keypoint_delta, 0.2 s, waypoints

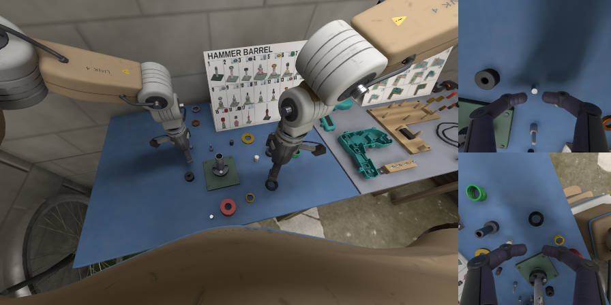R 130 410 208, 0 100 0, -32 0 -95, 22, tips 0 -20 130, 0 19 131. L -161 505 306, 0 100 0, -46 0 89, 21, tips 0 19 130, 0 -19 130. Base. Head -6 57. Camera 530, 0 85 53, 100 0 0

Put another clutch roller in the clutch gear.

R500500500499500500499500500t500500500i500500500 L499509499503501496499501504t500498500i500502500
